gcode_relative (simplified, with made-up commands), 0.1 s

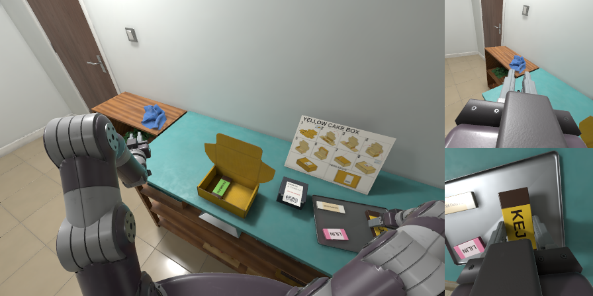R 382 -639 860, 30 -2 -95, -21 -98 -5, 55. L 584 364 1142, 93 35 -9, 35 -94 0, 19. Base. Camera 25 0 1626, 72 2 -69, 3 -100 0

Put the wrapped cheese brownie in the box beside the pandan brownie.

T1 G91 G1 X-3.9 Y27.0 Z4.2 A1.8 B1.2 C-0.3 S45.5
